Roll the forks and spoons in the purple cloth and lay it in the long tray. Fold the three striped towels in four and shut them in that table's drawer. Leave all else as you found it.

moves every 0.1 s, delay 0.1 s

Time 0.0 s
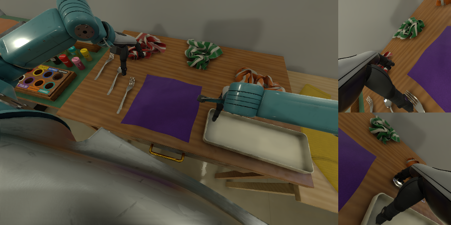C561 R551604311500600500548500588096t515488623i521606624m504606625e604544254 L465583349500600500452500412096t515512623i521394624m504394625e389554299 E528561

hold
R500493500
R500483500
R500471500
R500461500
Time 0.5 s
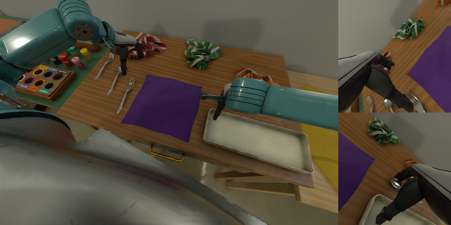C561 R552599311500600500548500588096t515488623i521606624m504606625e604542254 L465583349500600500452500412096t515512623i521394624m504394625e389554299 E528561

R504457500500497500500
R510458499500491500500
R520460498500488500500
R530462497500488500500
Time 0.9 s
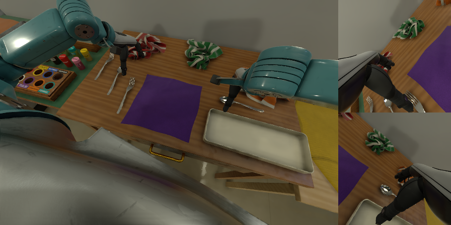C561 R554582310500600500540500592096t515488623i521606624m504606625e607532252 L465583349500600500452500412096t515512623i521394624m504394625e389554299 E528561

R531469497499490500500
R525479497499492500500
R515489498500495500500
R507496500
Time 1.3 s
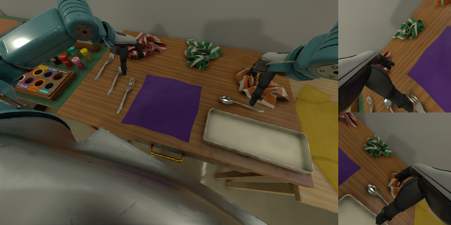C561 R566570309500600500527500596096t515488623i521606624m504606625e616526241 L465583349500600500452500412096t515512623i521394624m504394625e389554299 E528561

hold
hold
hold
B498504504
B492515516
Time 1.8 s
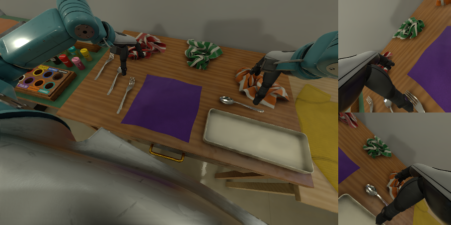C561 R567570309500600500527500596096t515488623i521606624m504606625e617526239 L465583349500600500452500412096t515512623i521394624m504394625e389554299 E528561

B484528530
B477539541
B473545548
B473545548
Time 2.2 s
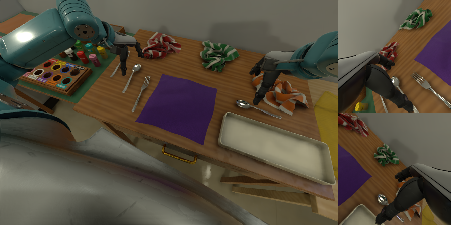C561 R567570309500600500527500596096t515488623i521606624m504606625e617526239 L465583349500600500452500412096t515512623i521394624m504394625e388553299 E528561

B476540543
B482530533
B490517519
hold
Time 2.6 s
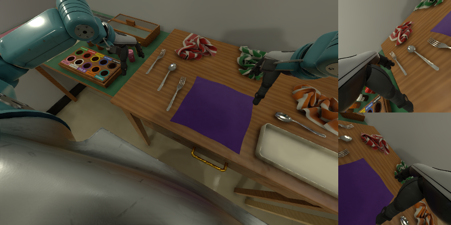C561 R567570309500600500527500596096t515488623i521606624m504606625e618526239 L466583349500600500452500412096t515512623i521394624m504394625e390554299 E528561

hold
hold
hold
hold
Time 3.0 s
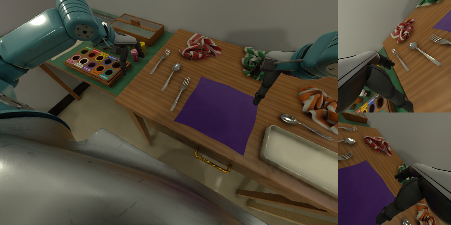C561 R567570309500600500527500596096t515488623i521606624m504606625e617525239 L465583349500600500452500412096t515512623i521394624m504394625e388554299 E528561

hold
hold
E493498
E471493
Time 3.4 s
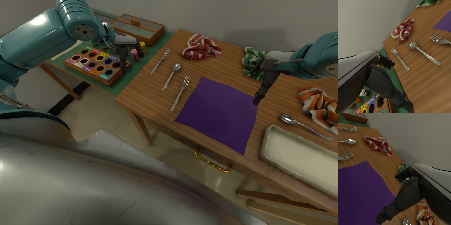C561 R567570309500600500527500596096t515488623i521606624m504606625e617526239 L465583349500600500452500412096t515512623i521394624m504394625e389554299 E528561

E440486
E413481
E405479
E419482
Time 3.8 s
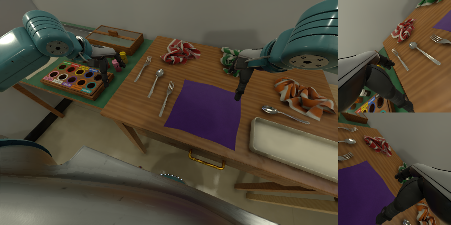C559 R549571320500600500507500600096t515488623i521606624m504606625e613527261 L442584338500600500471500404096t515512623i521394624m504394625e377555274 E517559

E449488
hold
hold
hold
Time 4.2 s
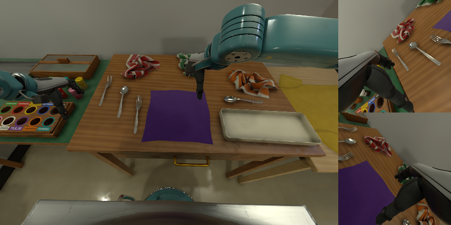C555 R522572328500600500479500598096t515488623i521606624m504606625e600528290 L414586317500600500498500400096t515512623i521394624m504394625e369556237 E501555

hold
hold
hold
R509501502t500503501i500497501m500497500 L503500503500504500500t500497501i500503501m500503500
R519502505500501500500t500508501i500492501m500491500 L507500506500508500500t500492501i500508501m500509500
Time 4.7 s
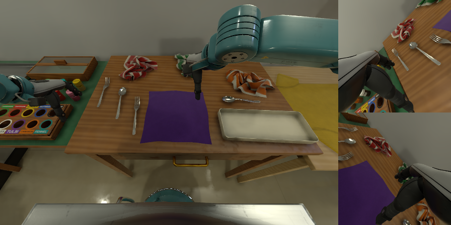C555 R522572329500600500478500598096t515488623i521606624m504606625e599528291 L413586316500600500499500400096t515512623i521394624m504394625e369556236 E500555

R530503508500502500500t500512501i500489501m500488500 L511500510500512500500t500488501i500511501m500512500
R537505510500503500500t500511500i500488500m500488500 L514501513500515500500t500488500i500512500m500512500
R540506510t500511500i500489500m500488500 L514501514500517500500t500489500i500511500m500512500
R539507510500502500500t500512500i500489500m500488500 L514501514500518500500t500488500i500511500m500512500
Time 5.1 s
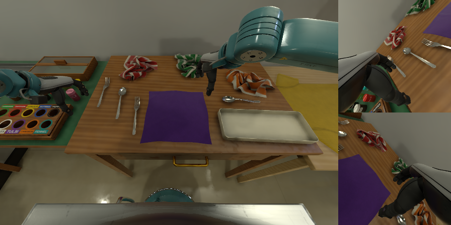C555 R535574332500600500481500598076t515501624i521592626m504593625e608530285 L418586320500600500480500402076t515498624i521408626m504408625e371559240 E500555

R537507509500503500500t500514500i500489500m500488500 L514502514500518499500t500486500i500511500m500512500
R536509509500503500500t500512500i500489500m500488500 L514503513500517499500t500488500i500511500m500512500
R534510509500503500500t500502500i500498500m500499500 L514503513501517500500t500498500i500501500m500501500
R533510509t500511499i500493499m500496499 L514503512501517500500t501489498i500507499m500504499
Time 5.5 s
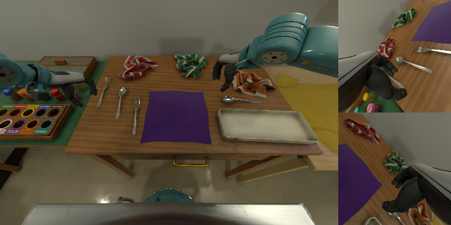C555 R551577336500600500484500599047t515516624i521578626m504578625e618532276 L424587326500600500456500410047t515484624i521422626m504423625e375563248 E500555

R531510508500502500500t500502500i500497500m500497500 L513503512500517500500t500498500i500504500m500503500
R529511508500503500500t500499500i500499500m500499500 L512504512500518500500t499500500i500502500m500501500
R527511508500503499500t500509498i500493499m500496499 L512504512500518500500t500491499i500507499m500505500
R526512507500503499500t500501500i500499500m500499500 L511505512500517500500t499500500i500501500m500501500
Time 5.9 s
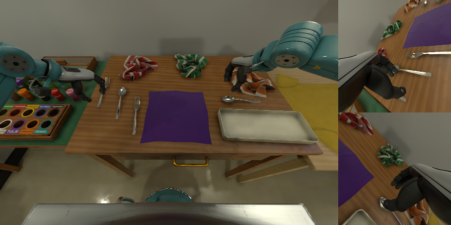C555 R563582339500600500488500599042t515518624i521575625m504576625e623535269 L429588331500600500434500425042t515481624i521425625m504424625e379567256 E500555

R524513506500503500500t500506500i500496500m500497500 L511505511500517500500t500494499i500504499m500503499
R522513506500503500500t500496501i500503501m500500501 L512505511500517500500t500505500i500497500m500499500
R520513505500503500500i500502500 L511505511500517500500
R519513505500503500500t500496500 L511506511500517500500t500504501i500497501
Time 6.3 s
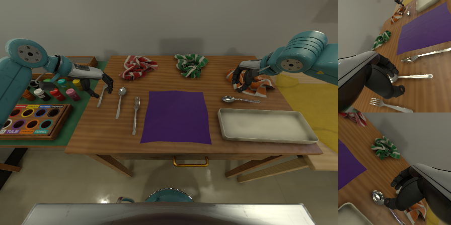C555 R573587342500600500492500600036t515522624i521573626m504574625e626537265 L434590336500600500417500444036t515478624i521428625m504426625e385568264 E500555

R518514505500503500500 L510508511500517500500
R516516505500504500500 L510510510500517500500
R515518504501505500500e501502498 L510512510501517500500
R514519504501505500500 L509514510501518500500
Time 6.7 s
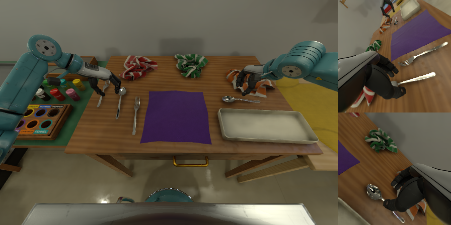C555 R580594344500600500497500600040t515519624i521574625m504574625e627538263 L439594341500600500406500467040t515481624i521426626m504426625e392569272 E500555

R513519503500504500500 L509516509500518500500
R511519503500504500500 L509516509500516500500
R507516502500503500500 L507513507500513500500
R504511501500502500500 L504509504500509500500
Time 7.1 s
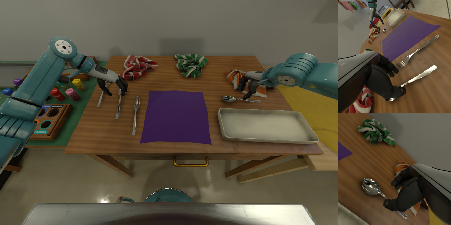C555 R585601345500600500504500600040t515519624i521574625m504574625e627540262 L442601344500600500400500491040t515481624i521426626m504426625e399569279 E500555

hold
hold
R500500500
hold
hold
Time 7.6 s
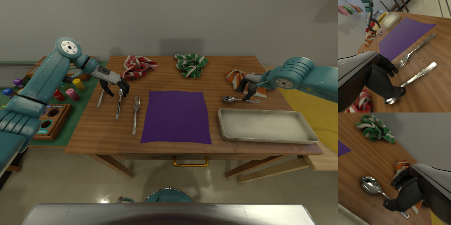C555 R586603346500600500505500600040t515519624i521574625m504574625e627541263 L443602345500600500400500496040t515481624i521426626m504426625e402568281 E500555

hold
R500502500
R500504501500501500500
R500508501
R500510501500501500500
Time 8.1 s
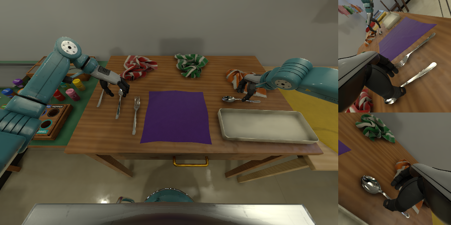C555 R586605346500600500506500600040t515519624i521574625m504574625e627541263 L443602345500600500400500496040t515481624i521426626m504426625e402568281 E500555

R500511501
R500510501500501499500
R500511500
R500511500
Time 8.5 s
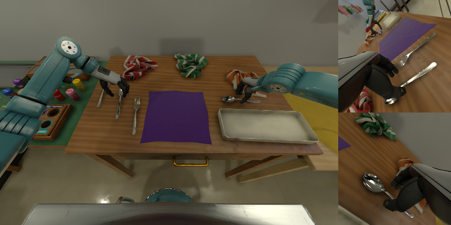C555 R586609346500600500507500600040t515519624i521574625m504574625e626543264 L443602345500600500400500496040t515481624i521426626m504426625e402568281 E500555

R500508500
R500505500
hold
hold
R500501500t500505500i500496500m500495500
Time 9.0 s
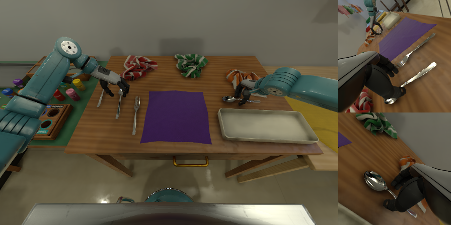C555 R586612346501600500507500600040t515519624i521574625m504574625e626544264 L443602345500600500400500496040t515481624i521426626m504426625e402568281 E500555

R500500500
Rt500505500i500496500m500495500
Rt500504500i500496500m500495500
Rt500504500i500496500m500495500
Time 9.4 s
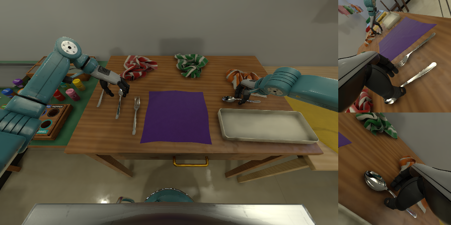C555 R586612346501600500507500600030t515524624i521570625m504569625e626544264 L443602345500600500400500496040t515481624i521426626m504426625e402568281 E500555

Rt500504500i500496500m500495500 L500500501
Rt500504500i500495500m500495500
Rt500504500m500495500
Rt500504500i500495500m500495500
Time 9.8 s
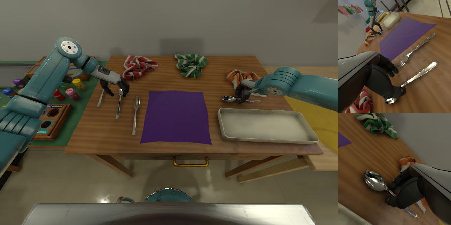C555 R586612346501600500507500600020t515528624i521565625m504562625e626544264 L443602345500600500400500496040t515481624i521426626m504426625e402568281 E500555

Rt500504500i500495500m500495500
Rt500504500i500495500m500495500
Rt500504500i500495500m500495500
Rt500504500i500495500m500494500
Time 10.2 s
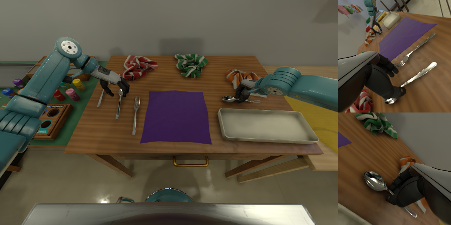C555 R586612346501600500507500600010t516533624i521559625m504556626e626544264 L443602345500600500400500496040t515481624i521426626m504426625e402568281 E500555

Rt500505500i500495500
Rt500505500i500494500
Rt500505500i500495500
Rt500501499i500498499
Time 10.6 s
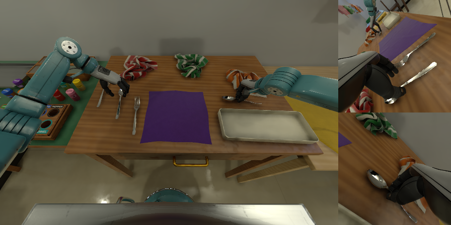C555 R586611346501600500507500600000t516538625i521553626m504552626e626544264 L443602345500600500400500496040t515481624i521426626m504426625e402568281 E500555

Rt500508497i499495497m500496498
Rt501515494i499491495m500493496
R500497500t502518493i499489495m500493496
R500493500
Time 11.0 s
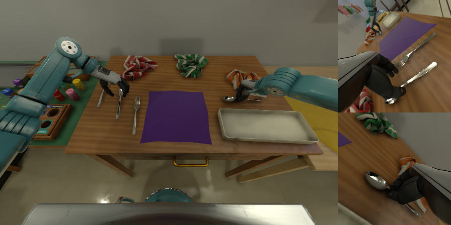C555 R586612346501600500507500600000t515542623i521551624m504548624e626544264 L443602345500600500400500496040t515481624i521426626m504426625e402568281 E500555

R500489500
R500487500t502514494
R500482500
R500478500t501508497i500493498m501498500
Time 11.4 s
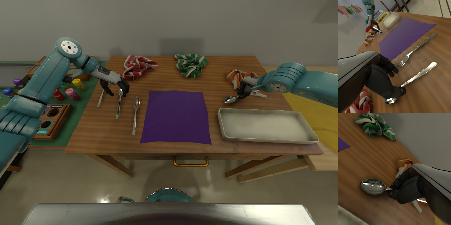C555 R586607346501600500507500600000t515543623i521551624m504547623e626543264 L443602345500600500400500496040t515481624i521426626m504426625e402568281 E500555

R500476500t501503499i500496499m501500501
R500478500t501504499
R500486500i499495498m500499499
hold
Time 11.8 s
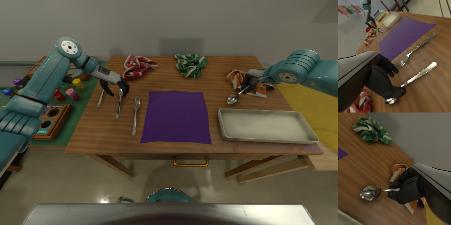C555 R586598346501600500507500600000t515542623i521551625m505548625e627540263 L443602345500600500400500496040t515481624i521426626m504426625e402568281 E500555

hold
hold
hold
R499498500
R498495500
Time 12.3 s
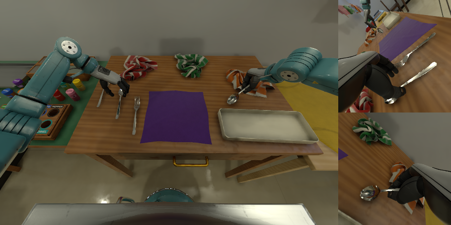C555 R586597346501600500507500600000t515542623i521551625m504548624e627539263 L443602345500600500400500496040t515481624i521426626m504426625e402568281 E500555

R497492500
R497491500
R497490500
R497490500
